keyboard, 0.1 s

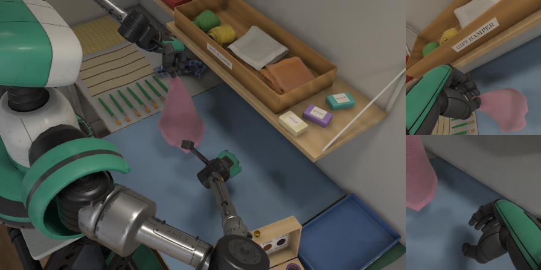R 47 945 697, -23 94 25, 66 -4 75, 35, tips 15 22 124, 21 72 125, 4 72 125, -12 72 121, -27 75 109. L -74 711 870, 0 100 0, -70 0 -72, 0, tips 17 -43 123, 21 -59 125, 4 -57 125, -12 -54 121, -28 -55 109. Base. Camera 1092, 1 75 67, 100 -1 0

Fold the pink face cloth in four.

R> a1 r1 i1 j1 L> r1 w1 e4 x1
